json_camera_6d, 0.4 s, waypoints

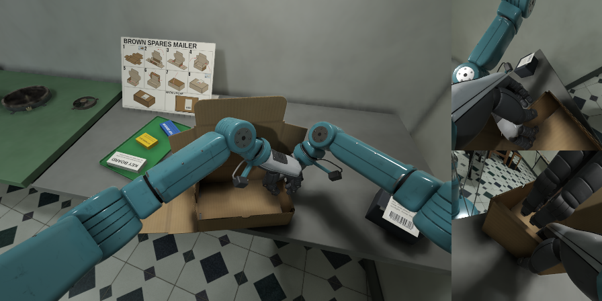R 162 124 673, 7 71 70, -100 9 0, 6, tips 15 36 124, 21 56 125, 4 58 123. L 150 102 568, 14 70 70, -99 13 7, 15, tips 15 -31 124, 21 -61 125, 4 -62 126. Base. Head 0 45. Camera 1378, 0 -71 -70
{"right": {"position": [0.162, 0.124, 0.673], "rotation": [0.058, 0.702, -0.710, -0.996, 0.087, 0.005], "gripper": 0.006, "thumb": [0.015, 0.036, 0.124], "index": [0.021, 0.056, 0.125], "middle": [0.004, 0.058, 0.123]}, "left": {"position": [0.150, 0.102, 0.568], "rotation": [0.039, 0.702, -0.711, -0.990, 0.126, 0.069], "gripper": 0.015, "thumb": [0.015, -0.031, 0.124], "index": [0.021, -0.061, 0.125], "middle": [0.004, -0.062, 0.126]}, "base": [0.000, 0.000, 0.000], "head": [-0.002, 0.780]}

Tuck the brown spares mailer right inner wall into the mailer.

{"right": {"position": [0.163, 0.126, 0.675], "rotation": [0.058, 0.702, -0.710, -0.996, 0.089, 0.007], "gripper": 0.000, "thumb": [0.014, 0.041, 0.122], "index": [0.021, 0.056, 0.125], "middle": [0.004, 0.056, 0.123]}, "left": {"position": [0.150, 0.110, 0.582], "rotation": [0.074, 0.701, -0.710, -0.988, 0.150, 0.045], "gripper": 0.015, "thumb": [0.015, -0.032, 0.124], "index": [0.021, -0.062, 0.125], "middle": [0.004, -0.062, 0.126]}, "base": [0.000, 0.000, 0.000], "head": [0.000, 0.780]}
